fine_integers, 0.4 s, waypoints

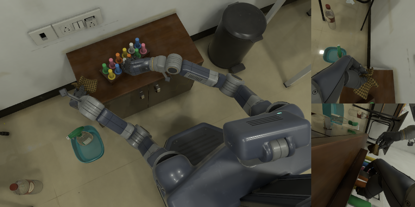R 624 161 450, 87 27 -40, -30 95 0, 27, tips 15 18 124, 16 75 125, 6 45 63, -10 43 56, -22 42 51. L 559 404 490, 82 -31 -48, 10 -75 65, 2, tips 11 -37 124, 22 -53 126, 2 -55 129, -13 -49 122, -28 -49 109. Base. Camera 76 307 1479, 28 -17 -95, -41 -91 4
62366,16074,44968,-2972,19703,1991,2749,1509,1752,12415,1569,7539,12525,640,4464,6301,-1002,4327,5575,-2186,4166,5085,55863,40400,48978,22300,5462,11267,178,1122,-3706,12447,2246,-5302,12645,168,-5465,12859,-1269,-4861,12246,-2770,-4897,10924,0,0,0

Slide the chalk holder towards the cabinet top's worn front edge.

61832,15924,44933,-3016,19726,1995,3089,1462,1462,12437,1517,7810,12547,641,4473,6303,-1013,4351,5547,-2146,4140,5122,55880,40404,48971,22295,5478,11259,0,1959,-7103,10783,1887,-3018,11569,533,-3747,11965,-1225,-4744,12152,-2756,-4926,10923,-4,18,-1
